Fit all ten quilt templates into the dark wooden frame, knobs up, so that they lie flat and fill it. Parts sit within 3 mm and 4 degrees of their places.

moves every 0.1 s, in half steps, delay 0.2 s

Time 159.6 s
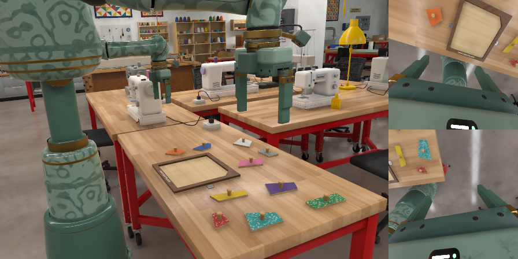C518 R533543394501600501550500413110e461478384 L463566558500600499550500413110e393504546

hold
B502497503
B507488509
B514477517
R508504496 B521467525
B525459530
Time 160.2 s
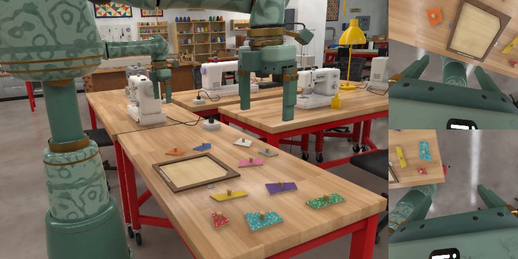C518 R536542396501600500551500414110e464478384 L464566557500600499551499414110e394504545

B528456533
B528456533
B525460530
B520467525
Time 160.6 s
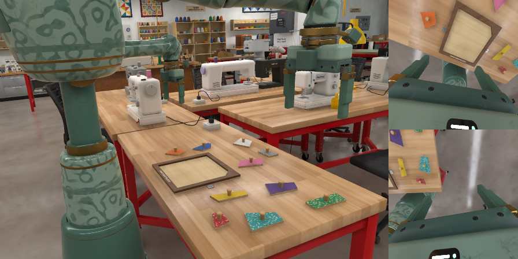C518 R564543399500600501559500419110e489478381 L477566554500600499559500419110e406504537

L495498502 B514477518
B507488509
hold
hold
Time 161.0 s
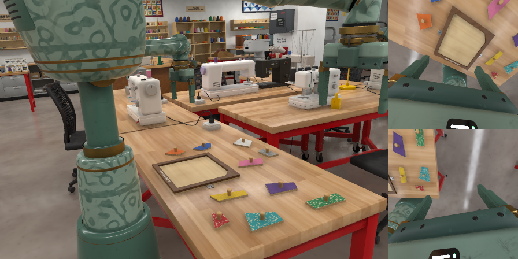C518 R582543404500600501564501423110e511478381 L486566553499600499564500423110e417504530

R495496502
hold
hold
E505498
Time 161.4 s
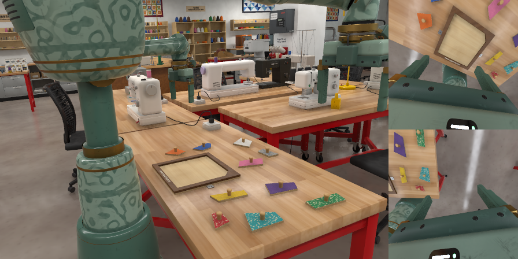C518 R581542404501600501564500423110e513478381 L485566553500600499564499423110e417504530

E526492
E558483
E592474
E615467
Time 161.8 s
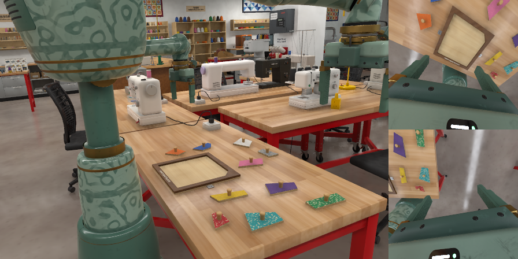C518 R582543404500600501564500423110e513478381 L485566553500600499564500423110e417504530

E621465
E608469
E578477
hold
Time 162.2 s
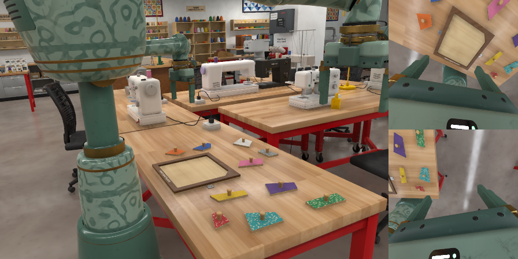C518 R582543404500600501564500423110e513478381 L485566553500600499564500423110e417504530

hold
hold
hold
hold
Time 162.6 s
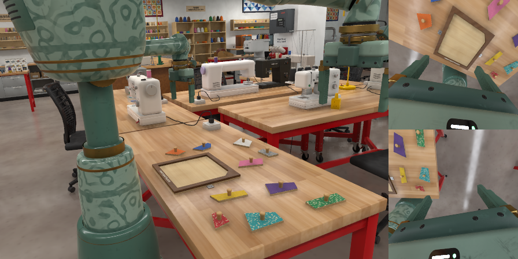C518 R581543404500600501564500423110e513478381 L485566553500600499564500423110e417504530

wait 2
R498490501500500500460 L498492501
R498476507500500500460 L498482505
R498452529500500500460 L492458520
R497436555500500500465 L485432540
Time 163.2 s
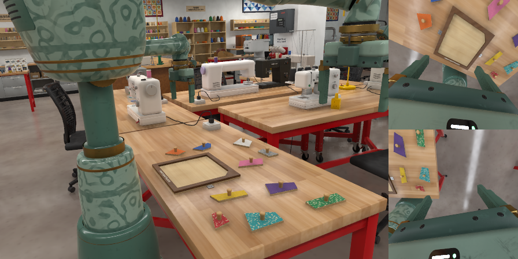C518 R581542404500600501564500423102e513477381 L485566553500600499564500423110e417504529

R493442590 L477412566
R491460619 L471402588
R490480634e534520562 L467398600
R489492638e532530580 L466398604
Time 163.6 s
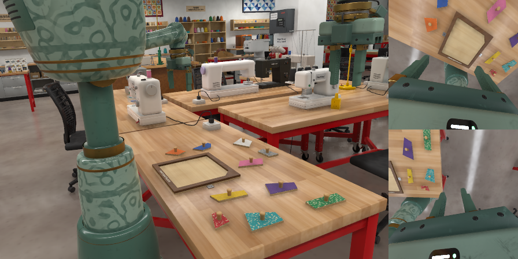C518 R580531415501600501564500423036e516474381 L482553561500600499564499423110e418504529

R487498639e531530589 L465398602
R487500637500500500500e528526594 L465398602
R489500636e525522602 L465404602503500501500e578444533
R489498636e521516608 L465416600e575436536
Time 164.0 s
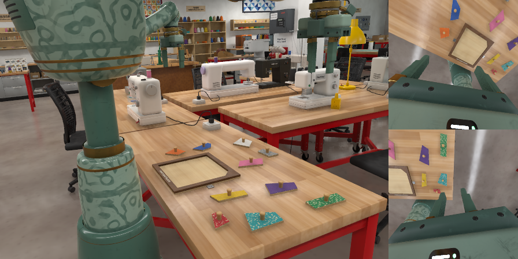C518 R578529443500600500564500423036e523479396 L475532582501600499564499423110e426499534

R487498637e516510611 L468442591e548446548
R486500635 L472468579e518462555
R486498624 L478486557e503478542
R488498607 L488494530
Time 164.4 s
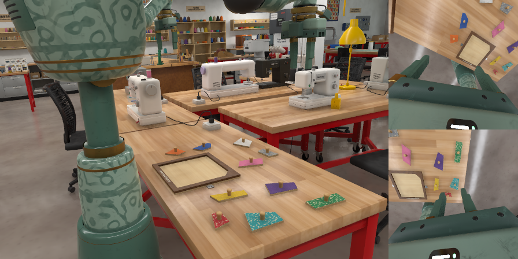C518 R576529472500600500564500423036e527482419 L468515602501600499564499423110e440488542

R492500571 L495498510
R496500536 L498498501
hold
hold
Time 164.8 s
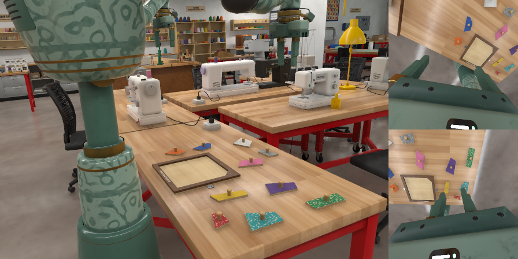C518 R574529495500600499564500423036e528480439 L465514611500600500564500423110e440485549

R499500498500500500500
hold
hold
hold
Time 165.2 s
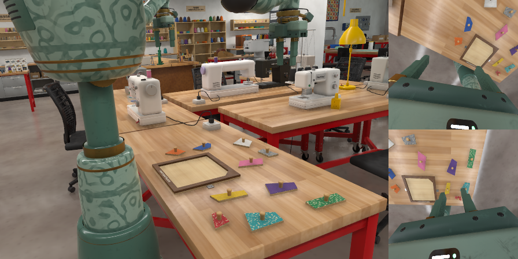C518 R574529496500600500564500423036e528480440 L465514610500600500564500423110e440485549

R499504498 L499502498
R499510498e500510500 L499508498e509504495
R497516499e502518499 L500516500e514510493
R498522501e502524499 L500522500e514518493
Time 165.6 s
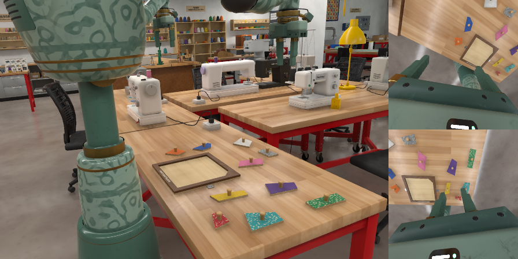C518 R574529496500600500564500423036e528480440 L465514611500600500564500423110e440485549

R500528500e502528499 L500528500e511524494
R500534500e502536499 L500534500e509530495
R499542498e502540499 L498540501e509536495
R499546498e500542500 L498546501e507540495
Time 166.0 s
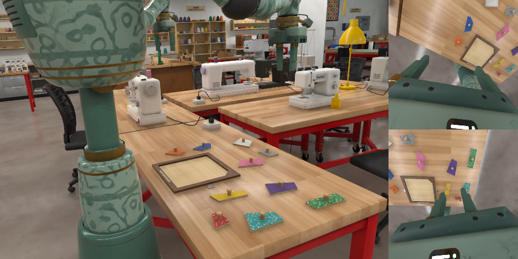C518 R574534496500600500564500423036e528485440 L465519611500600500564500423110e442488547

R500552500e500544500 L499552498e502542495
R498550501e500544500 L499550498e502542495
R500542500e502542499 L499544498e505540496
R499540498e502542499 L500542500e505538496
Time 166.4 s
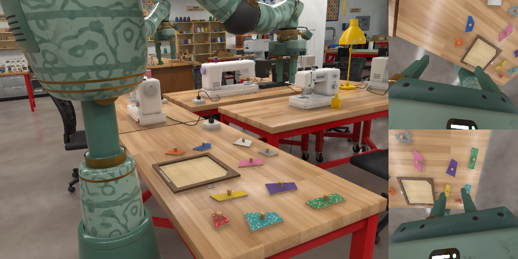C518 R574544496500600500564500423036e528494440 L465529611500600500564500423110e444497546

R499540498e502542499 L498540501e506538498
R499540498e502542499 L498538501e508538497
R500540500e502542499 L500540500e508540497
R500542500e502542499 L500542500e505540496
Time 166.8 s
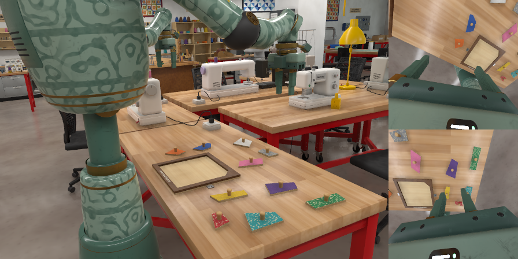C518 R574553496500600500564500423036e528503440 L465538611500600500564500423110e445505545

R498542501e502542499 L499540498e505540496
R497542499e502542499 L499542498e505540496
R499542498e502542499 L500542500e506540498
R500540500e502542499 L500540500e506538498
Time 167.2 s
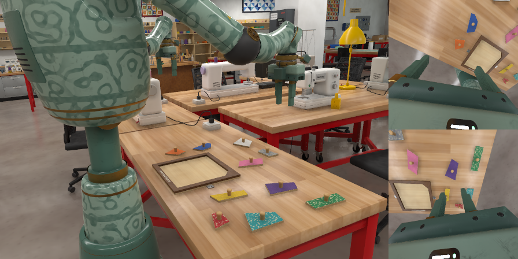C518 R574562496500600500564500423036e529512439 L465547611500600500564500423110e446513545

R500538500e502542499 L498538501e506538498
R500542500e502542499 L497542499e506540498
R499544498e502542499 L497542499e506540498
R499542498e502542499 L500542500e506540498
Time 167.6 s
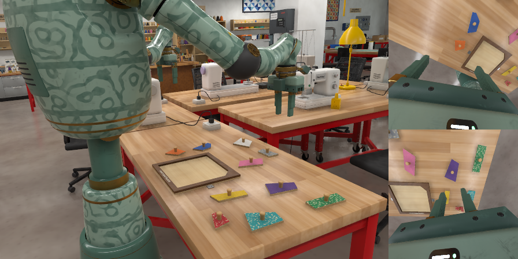C518 R574571496500600500564500423036e529521439 L465556611500600500564500423110e447522544

R498540501e504542499 L500540500e506540498
R498540501e504542499 L500540500e508540497
R500538500e504544499 L500540500e508540497
R499542498e504544499 L500542500e508542497
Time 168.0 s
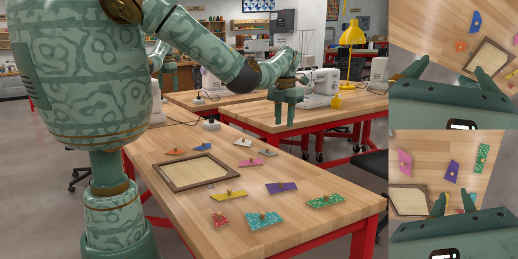C518 R574580496500600500564500423036e530530439 L465565611500600500564500423110e448530544

R499542498e504544499 L499542498e508542497
R500540500e504544499 L499540498e508540497
R500542500e504542499 L498542501e508540497
R500542500e504542499 L498542501e508540499
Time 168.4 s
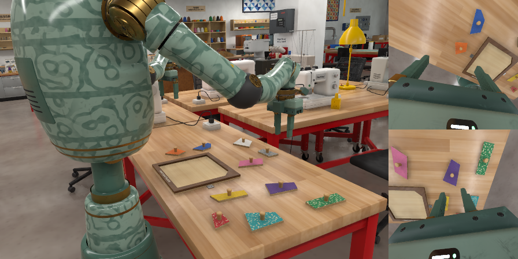C518 R574589496500600500564500423036e530539438 L465574611500600500564500423110e450539543

R497540499e506544498 L500540500e508540497
R499538498e505542496 L499538498e510540498
R499540498e506542498 L500538500e510540498
R500540500e506542498 L500540500e510540498
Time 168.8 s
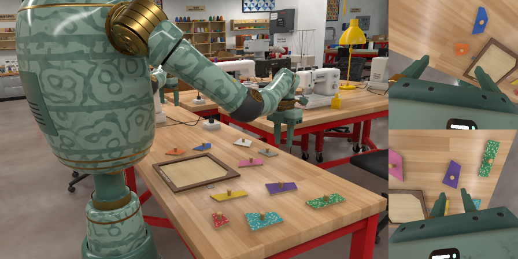C518 R574598496500600500564500423036e531548438 L465583611500600500564500423110e451547543

R498542501e506544498 L500544500e509542497
R498540501e508542497 L497542499e510542498
R500540500e508542497 L499540498e510540498
R500540500e508542497 L500540500e510540498
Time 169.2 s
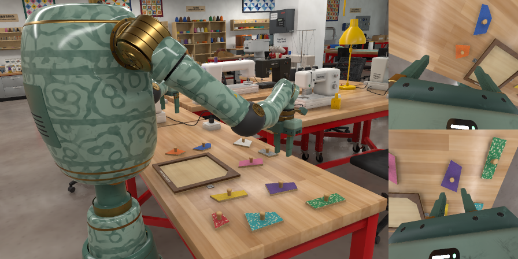C518 R574607496500600500564500423036e532558437 L465592611500600500564500423110e453556543

R500542500e509542495 L500540500e512540498
R500542500e509542495 L498540501e514540497
R500540500e511542494 L499540498e514540497
R499536498e512540493 L499538498e514540497
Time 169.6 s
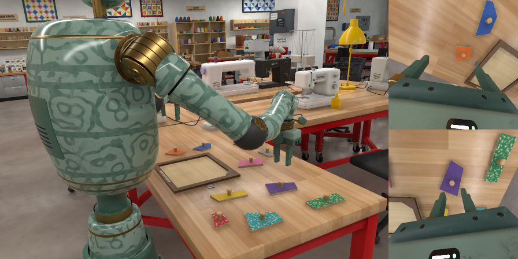C518 R574616496500600500564500423036e534567436 L465601611500600500564500423110e456565542

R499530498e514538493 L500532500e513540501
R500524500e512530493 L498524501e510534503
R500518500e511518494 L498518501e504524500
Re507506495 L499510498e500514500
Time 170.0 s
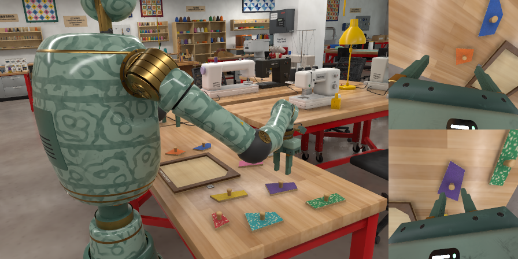C518 R574624496500600500564500423036e536575434 L465609611500600500564500423110e458573542

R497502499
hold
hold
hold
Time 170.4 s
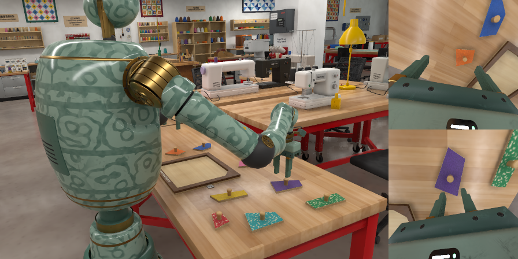C518 R574626496500600500564500423036e538577434 L465611611500600500564500423110e459576542

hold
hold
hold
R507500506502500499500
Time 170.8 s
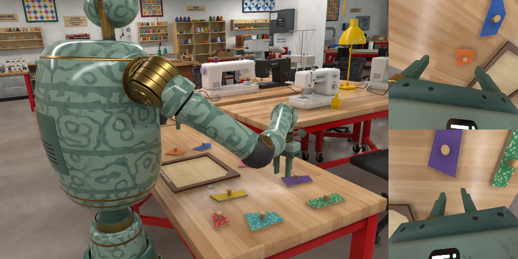C518 R574626496500600500564500423036e538577434 L465611611500600500564500423110e459576542

R517500513505500496500
R543500529509500490500
R566500546512500485500
R578502554515500482500
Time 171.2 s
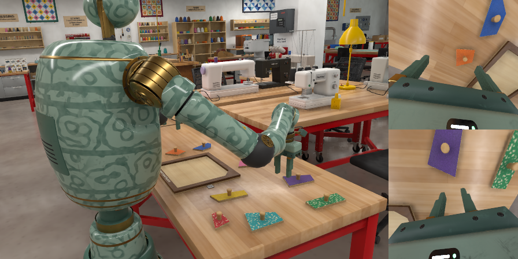C518 R575626497501600501564500423036e538577435 L465611611500600500564500423110e459577542

R575502553515500482500
R554502536512500485500
R528502519507500489500
R512502508
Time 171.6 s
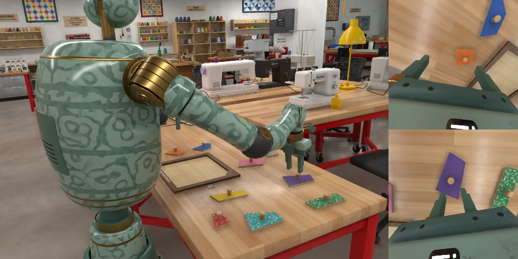C518 R590627508512599510564501423036e539574445 L465611611500600500564500423110e459577542

hold
R500500500
hold
R499502498
